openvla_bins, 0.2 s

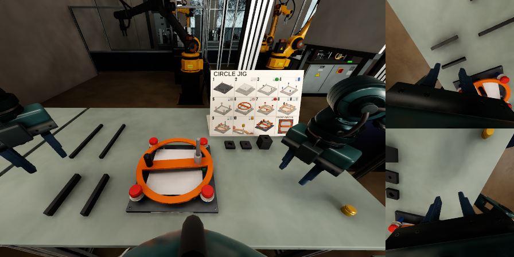R 267 115 339, -1 79 62, 50 54 -68, 41. L -349 73 306, 0 79 61, 61 -48 63, 46. Base. Head 0 38. Camera 1264, 0 -79 -61

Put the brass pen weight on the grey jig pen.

161 144 127 128 128 128 96 128 128 128 128 128 128 106 128 128 128 128 128
